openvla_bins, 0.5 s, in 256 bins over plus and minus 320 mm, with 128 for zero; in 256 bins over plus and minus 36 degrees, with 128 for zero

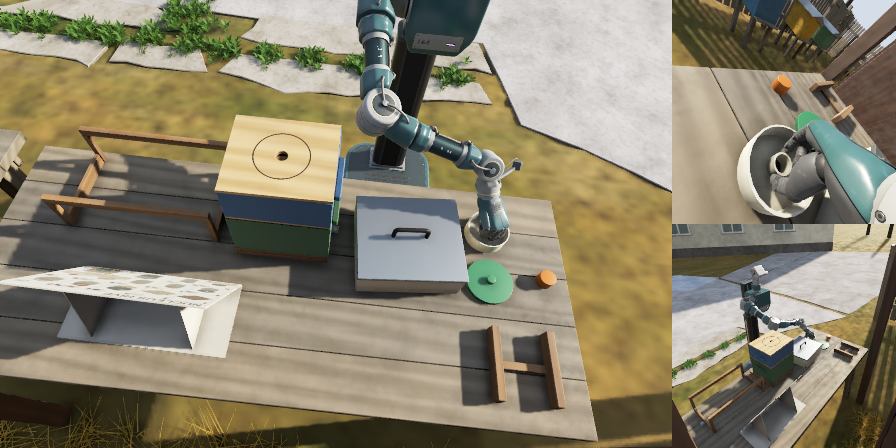R 443 22 1197, -5 50 87, 41 80 -43, 16, tips 15 25 124, 15 68 125, 7 44 71, -10 40 63, -21 39 56. Base. Camera 1052, 5 -49 -87

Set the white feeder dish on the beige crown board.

128 126 123 128 128 128 4 128 128 128 128 128 128 128 128 126 128 128 126 128 128 127 128 128 128
